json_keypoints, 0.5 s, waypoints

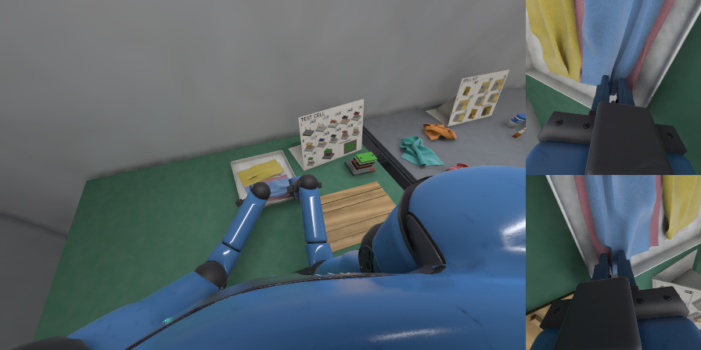R 495 -298 838, 42 0 -91, 91 0 42, 16. L 513 -112 839, 42 0 -91, -91 0 -42, 16. Base. Head -17 54. Camera 100 -22 1613, 55 -17 -81, -30 -95 0
{"right": {"points": [444.4, -298.1, 946.2, 479.0, -298.2, 829.8, 511.9, -298.3, 845.3]}, "left": {"points": [462.5, -111.7, 947.7, 497.3, -111.8, 831.4, 529.7, -111.7, 846.6]}, "base": [0.0, 0.0, 0.000], "head": [-0.302, 0.951]}

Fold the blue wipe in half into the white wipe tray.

{"right": {"points": [433.5, -298.0, 966.5, 466.9, -297.9, 849.6, 502.5, -297.7, 866.4]}, "left": {"points": [448.0, -111.4, 967.8, 480.1, -111.6, 850.4, 517.1, -111.7, 867.6]}, "head": [-0.303, 0.951]}
